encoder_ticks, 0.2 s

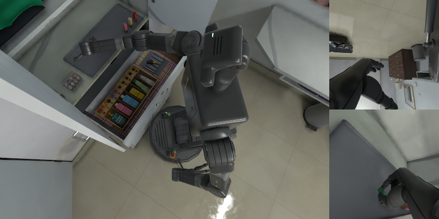R joints 51 36 -39 50 9 -86 58, 533 -532 772, -34 -18 -92, 48 -88 -1, 3, tips 16 34 124, 17 59 125, 7 45 63, -10 41 56, -22 42 51. L joints -15 30 -32 68 41 -115 42, -105 310 617, -92 -21 34, 40 -45 80, 96, tips 15 12 123, 21 -106 124, 4 -106 125, -13 -107 122, -28 -104 102. Torso joints 291. Base. Camera 267 235 1815, -11 -28 -95, -99 14 7
2626,2452,1599,2615,2147,1071,2709,3,16,34,124,17,59,125,7,45,63,-10,41,56,-22,42,51,1874,2387,1686,2823,2509,739,2528,96,15,12,123,21,-106,124,4,-106,125,-13,-107,122,-28,-104,102,291,0,0,2048

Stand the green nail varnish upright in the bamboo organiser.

2575,2504,1649,2718,2194,1092,2728,0,18,49,119,19,44,120,7,45,63,-11,43,56,-22,41,51,1874,2387,1686,2823,2509,739,2528,96,15,12,123,21,-106,124,4,-106,125,-13,-107,122,-28,-104,102,291,0,0,2048
